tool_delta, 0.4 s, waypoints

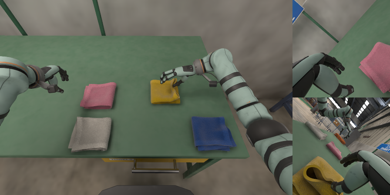R 107 461 416, -44 90 0, -90 -44 0, 52, tips 10 18 104, 18 83 105, 4 83 105. L -307 393 352, 0 99 14, 0 14 -99, 39, tips 13 -14 104, 18 -65 105, 4 -65 105. Base. Head 0 45. Camera 1342, 0 80 60, 100 0 0

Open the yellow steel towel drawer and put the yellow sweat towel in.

R505503499531501499499t500499500i500500500m500500500 L500500500500500500499t500500500i500500500m500499500 B500500500 E500501
